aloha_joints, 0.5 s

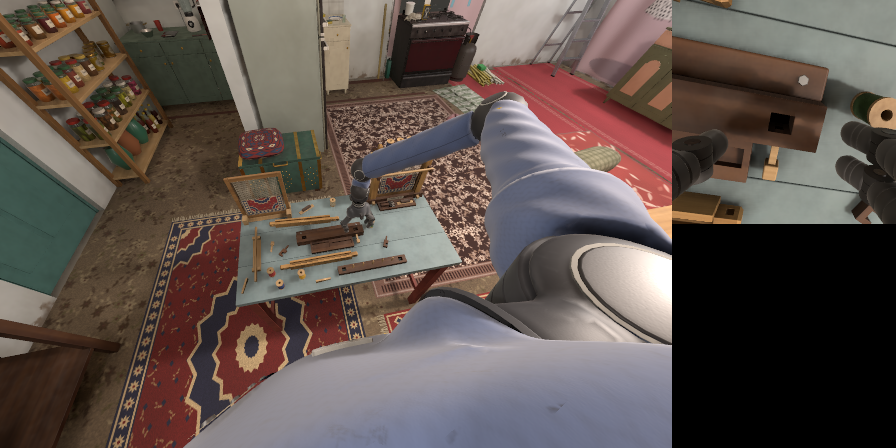R joints 79 48 -120 93 -53 -12 -131, 691 -395 74, 1 -4 -100, -8 -100 4, 90, tips 0 -57 177, 15 55 178, -15 55 178. Torso joints 912. Base. Head -23 53. Camera 124 -37 998, 54 -23 -81, -40 -92 0
[1.377, 0.830, -2.101, 1.625, -0.926, -0.208, -2.282, 0.59, 0.000, -0.057, 0.177, 0.015, 0.055, 0.178, -0.015, 0.055, 0.178, 0.912, 0.000, 0.000, 0.000, -0.407, 0.933]

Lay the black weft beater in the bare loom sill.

[1.397, 0.770, -2.111, 1.426, -0.909, -0.062, -2.427, 0.60, 0.000, -0.058, 0.177, 0.015, 0.056, 0.178, -0.015, 0.056, 0.178, 0.911, 0.000, 0.000, 0.000, -0.405, 0.933]
